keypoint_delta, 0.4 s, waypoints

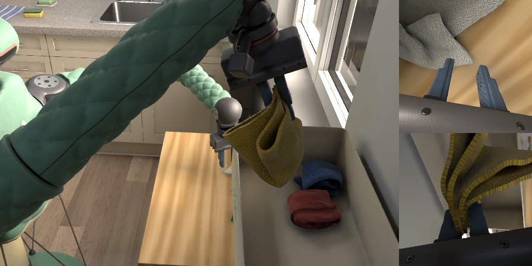R 136 325 537, 41 91 -4, -91 41 10, 10. L 120 878 1120, 6 100 3, -92 7 -38, 33. Camera 933, 1 56 83, 100 -3 0

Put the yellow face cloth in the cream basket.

R591521419490503487508495489 L501500500500501500500501499
